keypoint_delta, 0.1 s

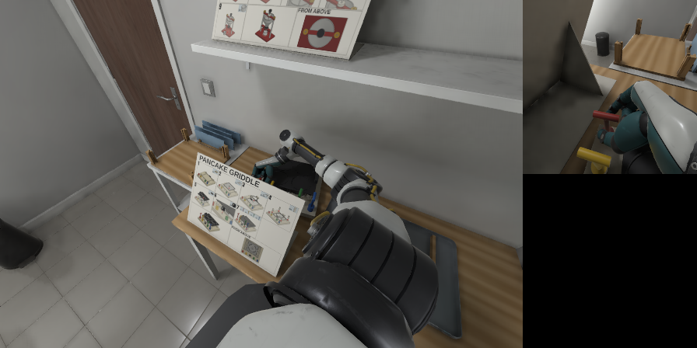R -12 609 524, -25 80 -55, -91 -1 40, 12, tips 15 27 124, 16 63 125, 7 44 64, -10 43 57, -22 41 52. Base. Head -49 46. Camera 1556, 0 72 69, 100 0 0

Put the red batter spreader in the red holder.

R500500500505500498494500502t500497500i499506500m500499506r500498504l501499503 B500500500
